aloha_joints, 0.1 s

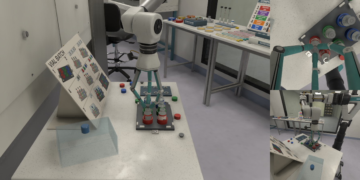R joints 94 69 -115 105 -95 69 35, 431 -334 88, 0 0 -100, -100 -2 0, 15, tips 0 -13 199, 11 7 200, -13 8 199. Torso joints 488. Base. Camera 709 395 536, -27 -85 -45, -95 31 -1
[1.633, 1.212, -2.010, 1.839, -1.662, 1.198, 0.618, 0.08, 0.000, -0.013, 0.199, 0.011, 0.007, 0.200, -0.013, 0.008, 0.199, 0.488, 0.000, 0.000, 0.000]

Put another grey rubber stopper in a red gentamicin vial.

[1.618, 1.206, -2.013, 1.828, -1.669, 1.182, 0.617, 0.00, 0.000, -0.008, 0.198, 0.005, 0.003, 0.198, -0.008, 0.004, 0.197, 0.488, 0.000, 0.000, 0.000]
